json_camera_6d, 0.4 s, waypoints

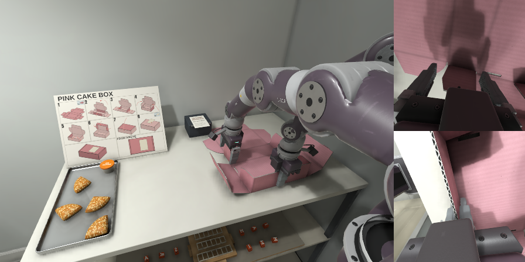R 301 183 714, 0 85 53, -29 -50 81, 7. L 132 91 835, -2 75 67, 28 64 -71, 93. Base. Camera 1418, -1 -85 -53
{"right": {"position": [0.301, 0.183, 0.714], "rotation": [-0.956, 0.158, -0.246, -0.292, -0.505, 0.812], "gripper": 0.007}, "left": {"position": [0.132, 0.091, 0.835], "rotation": [0.959, -0.172, 0.227, 0.283, 0.644, -0.711], "gripper": 0.093}, "base": [0.000, 0.000, 0.000]}

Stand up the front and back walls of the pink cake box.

{"right": {"position": [0.301, 0.190, 0.718], "rotation": [-0.962, 0.155, -0.225, -0.273, -0.505, 0.819], "gripper": 0.000}, "left": {"position": [0.131, 0.098, 0.831], "rotation": [0.960, -0.171, 0.224, 0.281, 0.637, -0.718], "gripper": 0.093}, "base": [0.000, 0.000, 0.000]}
